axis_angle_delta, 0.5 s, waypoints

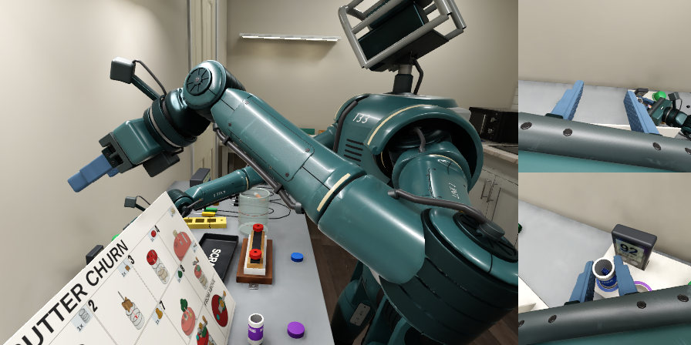R 661 150 64, 59 56 -58, 69 -73 0, 28. L 536 357 359, 82 -7 -57, -9 -100 -1, 61. Base. Camera 273 768 499, 8 -96 -28, -99 -10 4

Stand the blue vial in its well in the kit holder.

right position: 0.0 0.0 -1.4; rotation: -0.64 0.24 -0.73 0.1; gripper: 2.2
base: 0.0 0.0 0.0
